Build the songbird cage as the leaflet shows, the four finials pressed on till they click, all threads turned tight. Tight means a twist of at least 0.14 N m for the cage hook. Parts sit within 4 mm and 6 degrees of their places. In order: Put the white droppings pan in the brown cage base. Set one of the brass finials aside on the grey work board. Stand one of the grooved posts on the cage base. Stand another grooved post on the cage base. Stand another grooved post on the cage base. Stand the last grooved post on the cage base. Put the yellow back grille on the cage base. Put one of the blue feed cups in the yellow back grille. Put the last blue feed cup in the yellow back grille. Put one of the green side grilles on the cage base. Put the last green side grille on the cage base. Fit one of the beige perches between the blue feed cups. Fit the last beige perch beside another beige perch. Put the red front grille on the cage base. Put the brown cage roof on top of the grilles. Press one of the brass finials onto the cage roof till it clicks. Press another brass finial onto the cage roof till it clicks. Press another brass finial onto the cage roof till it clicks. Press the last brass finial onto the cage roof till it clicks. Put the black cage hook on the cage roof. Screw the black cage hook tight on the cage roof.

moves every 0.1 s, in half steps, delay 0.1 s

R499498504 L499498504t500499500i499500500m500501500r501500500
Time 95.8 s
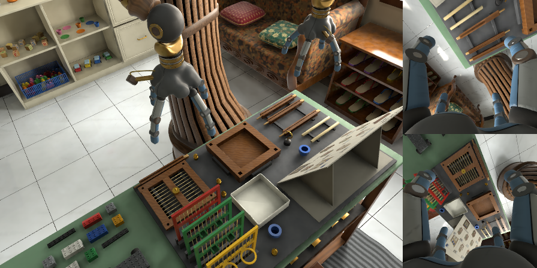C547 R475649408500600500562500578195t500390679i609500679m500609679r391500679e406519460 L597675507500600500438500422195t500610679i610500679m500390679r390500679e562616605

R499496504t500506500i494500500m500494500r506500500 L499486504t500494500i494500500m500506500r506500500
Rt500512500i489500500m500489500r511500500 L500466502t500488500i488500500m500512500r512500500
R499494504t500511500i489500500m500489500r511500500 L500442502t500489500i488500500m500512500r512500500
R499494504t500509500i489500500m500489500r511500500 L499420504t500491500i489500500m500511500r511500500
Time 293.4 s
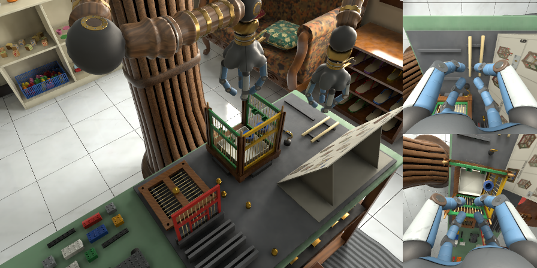C547 R521659443500600499502499400037t500472679i528500679m500528679r472500679e443573381 L606705472500600500599500483037t500528679i528500679m500472679r473500678e628569550

R410496442500484502500e395478486
R410498442500484502500e387480491
R410498442500486502500e386474497
R408498442502486502500e385472505
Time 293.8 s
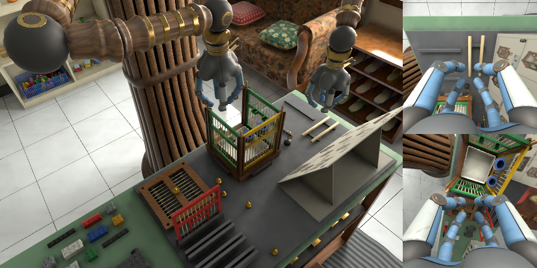C547 R499658429500600499516499401037t500472679i528500679m500528679r472500679e411567377 L606705472500600500599500483037t500528679i528500679m500472679r473500678e628569551

R408498442502484500500e383474514
R410498442500484500500e388468520
R409498444500486502500e395470525
R412498443500486502500e396472529
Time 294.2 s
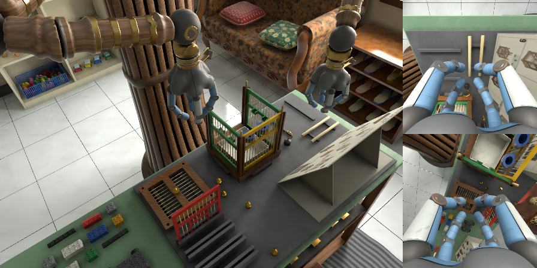C547 R482658417500600500527500404037t500472679i528500679m500528679r472500679e391561380 L606705472500600500599500483037t500528679i528500679m500472679r473500678e628569551

R412498443500484500500e400466538
R412498443500484500500e407462542
R416496444500482500500
R423496447500482500500
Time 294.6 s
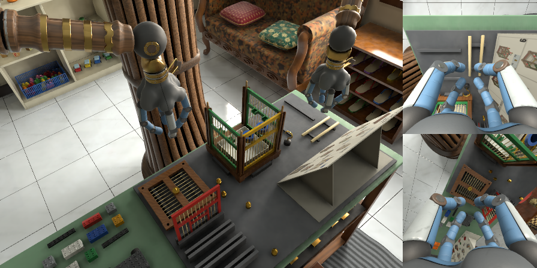C547 R462658404501600500539500408037t500472679i528500679m500528679r472500679e367554389 L606705471500600500599500483037t500528679i528500679m500472679r473500678e628569551

R436498454498484502500
R454498466498486502500
R472498480500490502500
R484498490
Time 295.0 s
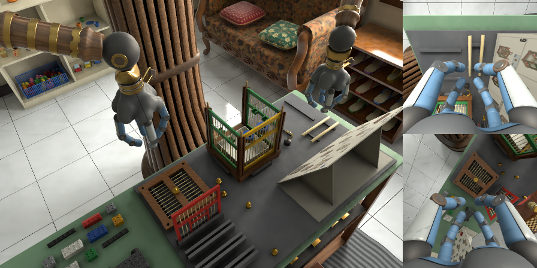C547 R450657395501600500549500413037t500472679i528500679m500528679r472500679e353549398 L606705471500600500599500483037t500528679i528500679m500472679r473500678e628569550

R495498497500498500500
hold
hold
hold
hold
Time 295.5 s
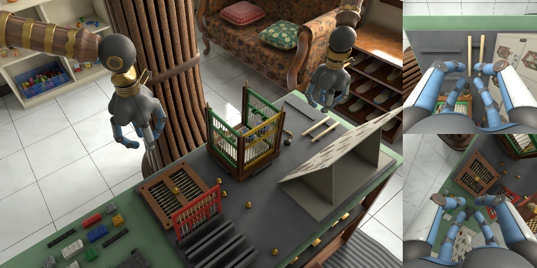C547 R449657394500600500551500414037t500472679i528500679m500528679r472500679e351548399 L606705471500600500599500483037t500528679i528500679m500472679r473500678e628569550

R499498504
R501498504e509492494 L502500502
Re511498494
hold
hold
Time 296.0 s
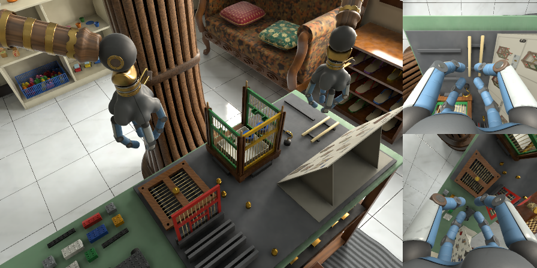C547 R449657394500600500551500414037t500472679i528500679m500528679r472500679e352547399 L606705471500600500599500483037t500528679i528500679m500472679r473500678e628569551

hold
L497506504
L499518504
L500536502e495540497
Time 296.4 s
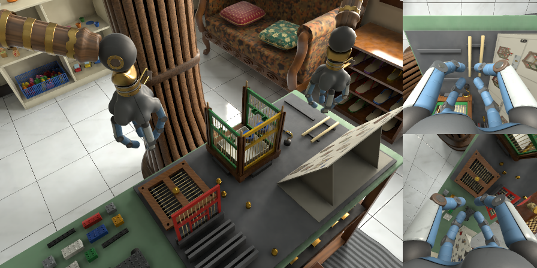C547 R449657394500600500551500414037t500472679i528500679m500528679r472500679e352548399 L606706472500600500599500483037t500528679i528500679m500472679r473500678e628570551

L500554500e489572506
L500570502e485582505
L501578504
L499574504e482568490
